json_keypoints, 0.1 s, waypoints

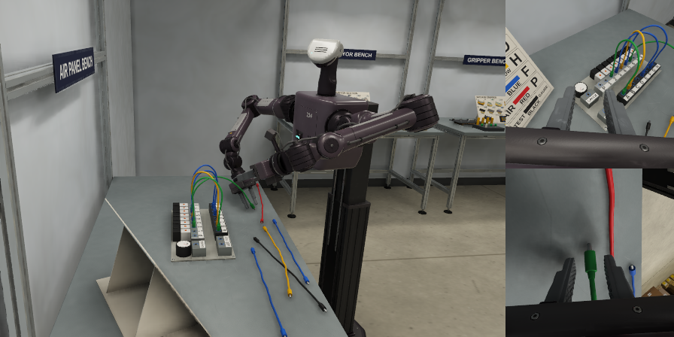R 258 -200 29, -24 56 -79, -77 38 51, 33. L 498 310 346, 44 -76 -47, -87 -50 0, 33. Base. Camera 947 1416 742, -37 -88 -30, -93 38 5
{"right": {"points": [287.8, -267.4, 123.8, 278.8, -209.9, 15.6, 238.1, -189.5, 42.8]}, "left": {"points": [445.0, 401.7, 402.7, 474.7, 296.7, 346.1, 520.7, 323.3, 345.8]}, "base": [0.0, 0.0, 0.000]}

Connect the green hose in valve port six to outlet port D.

{"right": {"points": [288.1, -267.2, 124.5, 266.5, -203.3, 24.8, 251.1, -195.6, 35.1]}, "left": {"points": [444.0, 401.5, 402.2, 474.6, 296.3, 346.5, 520.3, 323.4, 345.7]}, "base": [-0.1, 0.3, -0.001]}
